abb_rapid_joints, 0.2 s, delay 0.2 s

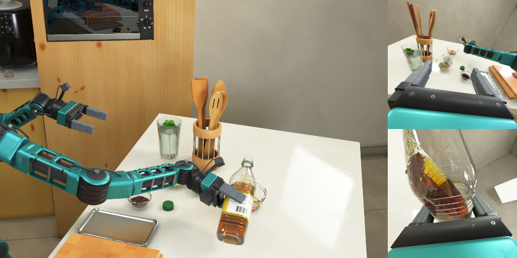R joints 40 72 -44 59 -4 -72 -151, 399 -823 1018, -1 -99 -16, -39 -14 91, 77. L joints 51 -6 -60 103 -150 47 18, 394 -261 1113, 34 -93 -17, -94 -34 0, 94. Torso joints 205. Camera -664 -1375 1877, 73 50 -46, 58 -82 3
T_ROB_R: MoveAbsJ [40.2,72.1,-44.2,59.4,-4.0,-71.6,-150.7], vmax, fine, tool0;
T_ROB_R: g_MoveTo 76.8;
T_ROB_L: MoveAbsJ [51.2,-5.6,-60.5,103.4,-149.7,47.2,18.1], vmax, fine, tool0;
T_ROB_L: g_MoveTo 94.0;
Set_torso [205.1];

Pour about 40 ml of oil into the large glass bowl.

T_ROB_R: MoveAbsJ [40.3,74.0,-40.3,62.7,0.4,-71.0,-144.6], vmax, fine, tool0;
T_ROB_R: g_MoveTo 67.4;
T_ROB_L: MoveAbsJ [51.1,-5.5,-60.4,103.6,-149.7,47.2,18.1], vmax, fine, tool0;
